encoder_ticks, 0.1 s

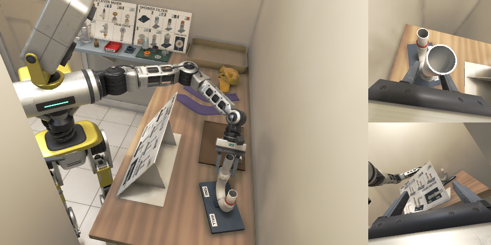R joints -49 10 -2 128 -60 59 -88, 215 -59 136, 46 85 26, 85 -34 -41, 110. L joints 96 83 -104 77 -54 57 -60, 487 477 165, 48 -42 -77, -66 -75 0, 50. Torso joints 473. Base. Camera 878 -15 923, -61 43 -67, 50 86 10
1495,2163,2021,3505,1368,2717,1046,110,3137,2990,860,2925,1437,2702,1367,50,473,0,0,2048

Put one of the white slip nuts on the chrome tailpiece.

1494,2163,2021,3508,1367,2716,1049,110,3143,2887,820,2737,1562,2878,1088,40,472,0,0,2048
